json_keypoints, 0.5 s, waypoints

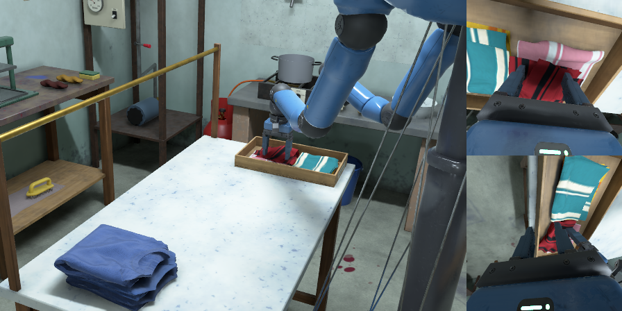R 516 -165 106, -5 29 -95, -69 68 24, 41. L 546 -17 38, 1 -1 -100, 89 46 0, 74. Base. Camera -674 1221 759, 70 -59 -39, -63 -77 5
{"right": {"points": [522.0, -200.7, 220.5, 537.4, -186.0, 98.5, 495.3, -144.9, 113.3]}, "left": {"points": [545.2, -14.9, 158.3, 588.3, 5.2, 38.4, 504.5, -38.4, 38.2]}, "base": [0.0, 0.0, 0.000]}

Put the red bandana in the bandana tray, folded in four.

{"left": {"points": [539.1, -16.2, 161.0, 565.7, -9.4, 41.1, 514.3, -26.7, 40.9]}, "base": [0.0, -0.1, 0.000]}
